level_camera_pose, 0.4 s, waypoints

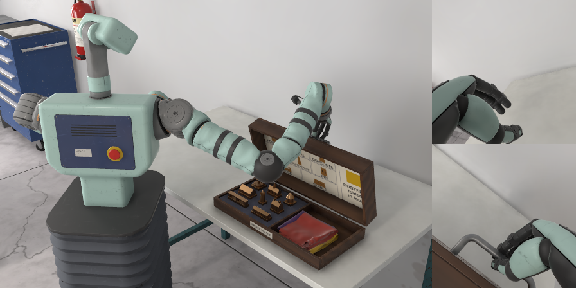R 316 692 1457, -26 97 4, 75 17 64, 0, tips 13 34 103, 19 45 106, 3 41 104. L -147 750 1829, 40 87 29, -9 36 -93, 28, tips 12 -19 104, 18 -60 105, 3 -60 105. Base. Camera 953, -1 43 90, 100 3 0
R579673614474597504575517564000t500500500i500500500m500500500 L463687707540587529491536407028t500500500i500500500m500500500 B500500500

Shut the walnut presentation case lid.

R571671608484598513576504565000t503521490i497480490m501495497 L463687707541587529491536407028
